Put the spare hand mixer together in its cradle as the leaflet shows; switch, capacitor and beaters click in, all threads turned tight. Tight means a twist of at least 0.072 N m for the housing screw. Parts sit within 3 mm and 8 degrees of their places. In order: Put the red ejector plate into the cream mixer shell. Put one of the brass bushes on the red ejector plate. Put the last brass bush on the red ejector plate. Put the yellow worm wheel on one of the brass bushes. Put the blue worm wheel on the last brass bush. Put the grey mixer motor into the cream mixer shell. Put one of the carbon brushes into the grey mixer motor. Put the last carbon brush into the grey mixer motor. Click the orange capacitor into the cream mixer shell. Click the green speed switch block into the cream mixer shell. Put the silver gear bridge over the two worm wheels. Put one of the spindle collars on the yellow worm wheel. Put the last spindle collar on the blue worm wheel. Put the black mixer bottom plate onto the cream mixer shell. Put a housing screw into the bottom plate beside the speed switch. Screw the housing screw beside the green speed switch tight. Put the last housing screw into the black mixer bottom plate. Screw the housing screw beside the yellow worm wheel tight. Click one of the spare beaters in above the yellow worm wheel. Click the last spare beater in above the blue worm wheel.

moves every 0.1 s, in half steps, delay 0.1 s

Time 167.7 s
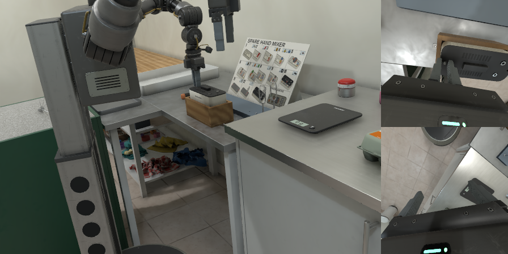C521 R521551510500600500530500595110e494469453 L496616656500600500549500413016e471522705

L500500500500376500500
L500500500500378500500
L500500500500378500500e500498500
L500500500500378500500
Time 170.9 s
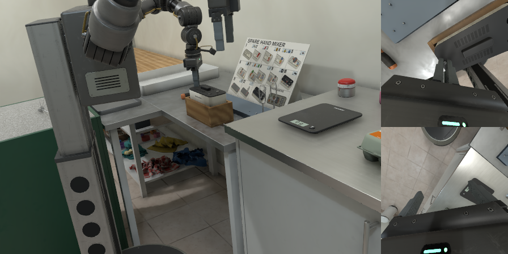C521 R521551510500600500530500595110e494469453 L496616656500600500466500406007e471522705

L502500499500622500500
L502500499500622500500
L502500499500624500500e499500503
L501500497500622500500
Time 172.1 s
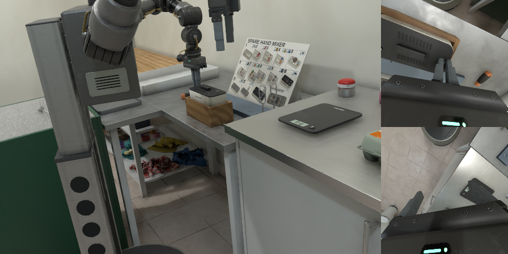C521 R521551510500600500530500595110e494469453 L496616656500600500441500581007e471523705

L499500498500500500510
L499500498500500500509
hold
L500500500
L500500500500472500500
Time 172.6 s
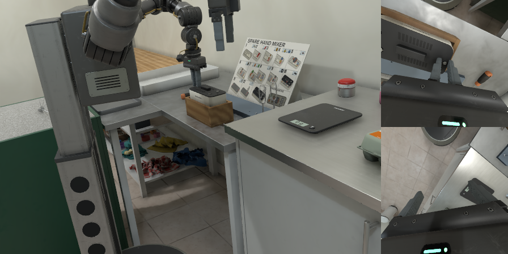C521 R521551510500600500530500595110e494469453 L496616655500600500441500581016e471523705

L501500502500428500500e500494500
L500500500498392501500
L500500500500380500500
L500500500500378500500e500498500
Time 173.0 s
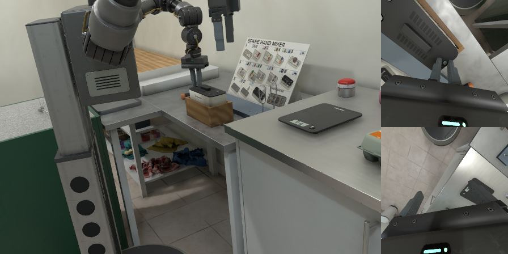C521 R521551510500600500530500595110e494469453 L497616656500600500408500539016e471522705

L500500500500378500500
L500500500500378500500
L500500500500378500500e500498500
L500500500500376500500
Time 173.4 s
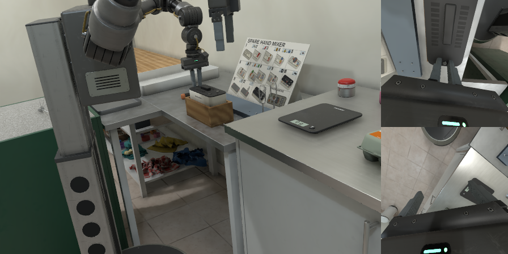C521 R521551510500600500530500595110e494469453 L497616656500600500410500456016e471523705

L500498500500378500500
L499498498500378500500e500496500
L499500498500378500500
L500500500500378500500
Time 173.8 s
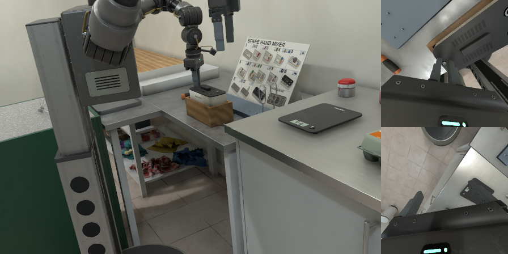C521 R521551510500600500530500595110e494469453 L496616656500600500476500403016e471522705

L500500500500378500500e501498497
L498500501500378500500
L500500500500378500500
L500500500500378500500e500498500
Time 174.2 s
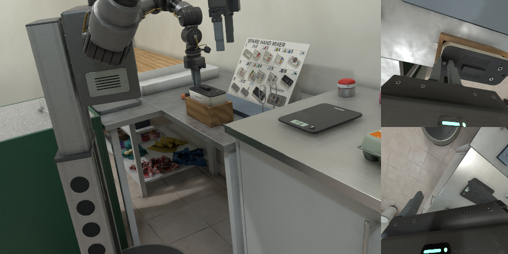C521 R521551510500600500530500595110e494469453 L496616656500600500558500419016e471522705

L500500500500376500500
L500498500500378500500
L500500500500378500500e502496499
L500500500500378500500
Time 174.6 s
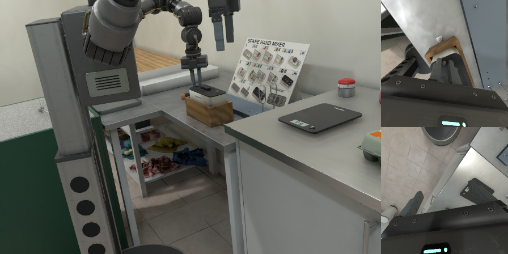C521 R521551510500600500530500595110e494469453 L496616656501600500600499492016e471522705

L500500500500378500500
L500500500498378501500e499498498
L500500500498378501500
L500498500500376500500
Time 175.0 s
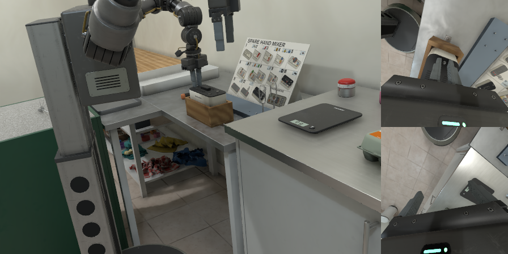C521 R521551510500600500530500595110e494469453 L497616656500600500571500570016e471522705

L497500499500378500500
L500500500500404500493e503498497
L500500500500450500500
L500500500500484500493
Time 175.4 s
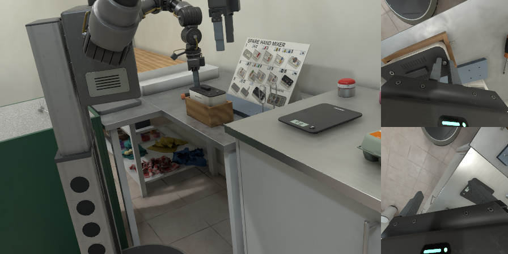C521 R521551510500600500530500595110e494469453 L497616656500600500505500600016e471522705

L499500498498498501495
L500500500498502501496
hold
L500500500500526500497
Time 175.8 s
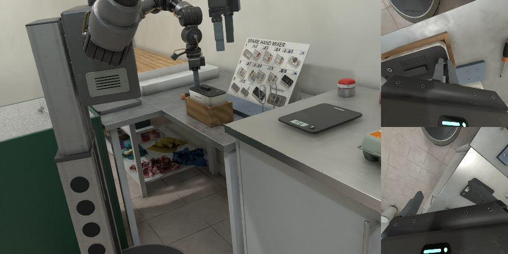C521 R521551510500600500530500595110e494469453 L497616656500600500503500600007e471521705

L500500500500570500500
L500500500500604500500e500498500
L500500500502616499500
L500500500502620499500
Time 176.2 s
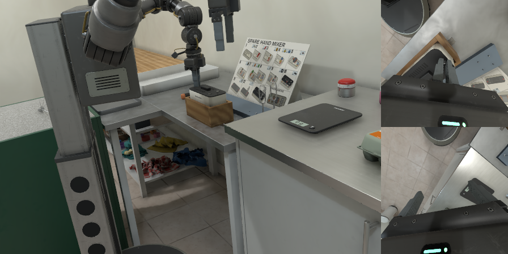C521 R521551510500600500530500595110e494469453 L497616656500600500552500586007e471522705

L500500500500618500500
L500500500500618500500e500498500
L501500502500620500500
L501500502500620500500
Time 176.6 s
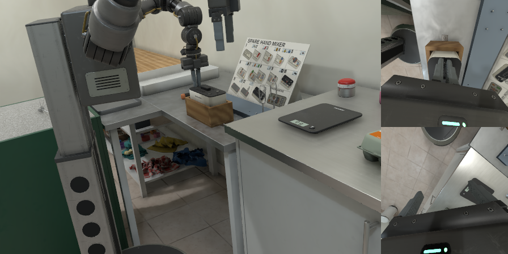C521 R521551510500600500530500595110e494469453 L496616655500600500598500519007e471522705

L501500502500618500500e500500500
L501500502502620499500
L501500502501618497500
L503500501499620498500e496498502
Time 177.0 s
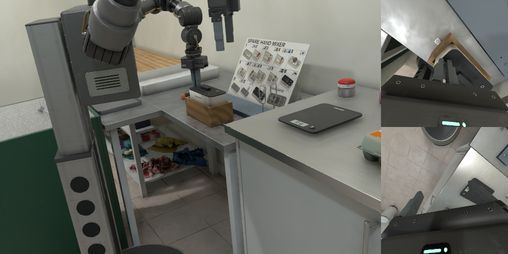C521 R521551510500600500530500595110e494469453 L496616656500600500580500439007e471522705

L503500501500620500500
L503500501500620500500
L503500501500618500500
L502500499499618498500e498498501
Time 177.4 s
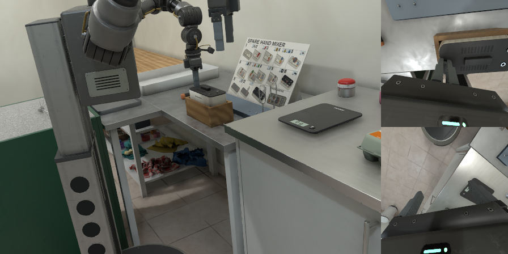C521 R521551510500600500530500595110e494469453 L496616656500600500508500400007e471522705

L502500499499620498500
L502500499499620498500
L502500499500620500500
L502500499500618500500e502498499
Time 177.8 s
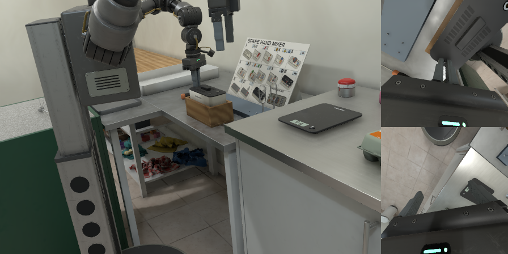C521 R521551510500600500530500595110e494469453 L496616656500600500431500428007e471522705

L500500500500490500500
hold
hold
hold
